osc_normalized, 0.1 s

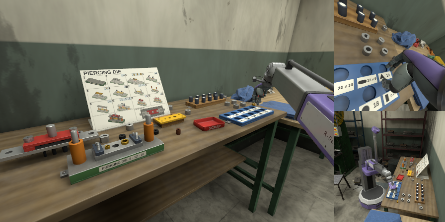R 888 -67 65, 0 1 -100, 100 -1 0, 33, tips 15 24 121, 24 71 123, 6 71 122, -9 31 78, -18 32 71. Base. Camera -104 337 323, 93 14 -33, 15 -99 0

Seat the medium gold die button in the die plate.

[0.021, -0.020, 0.004, 0.000, 0.000, 0.000, 0.29, 0.000, 0.000, 0.000, 0.000, 0.000, 0.000, 0.000, 0.000, 0.000, 0.000, 0.000, 0.000, 0.000, 0.000, 0.000, 0.000, 0.000, 0.000]
